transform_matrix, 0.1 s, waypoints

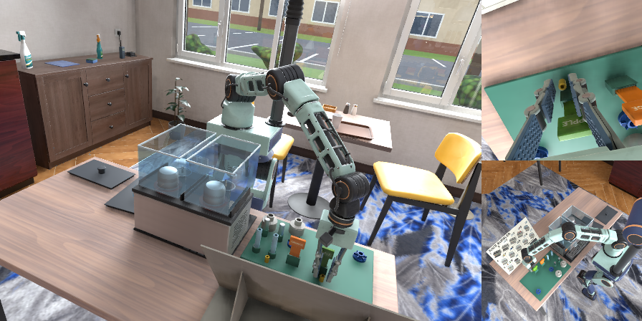R 464 472 50, -1 0 -100, -1 -100 0, 25. Base. Camera 1190 428 691, -85 -29 -44, -37 92 11
matrix: 1.000 -0.008 -0.006 0.464 -0.008 -1.000 -0.001 0.472 -0.006 0.001 -1.000 0.050; gripper: 0.025
base: 0.000 0.000 0.000

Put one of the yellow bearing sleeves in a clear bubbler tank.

matrix: 1.000 -0.008 -0.004 0.464 -0.008 -1.000 0.001 0.473 -0.004 -0.001 -1.000 0.035
base: 0.001 -0.001 0.000
